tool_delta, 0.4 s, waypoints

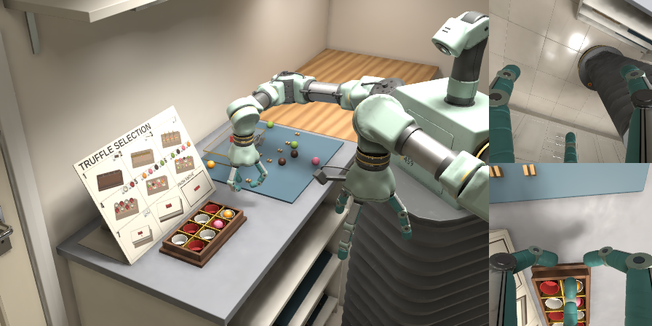R -5 860 1350, 0 100 0, 45 0 -89, 38, tips 0 -27 132, 23 14 133, -23 13 133. L 227 627 827, 0 100 0, -40 0 92, 142, tips 0 82 147, 71 -41 147, -71 -41 147. Base. Camera 1786, 0 50 87, 100 0 0

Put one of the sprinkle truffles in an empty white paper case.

R649398500500500475501t500501500i500500500m499500501 L500500500500500500500 B500500500
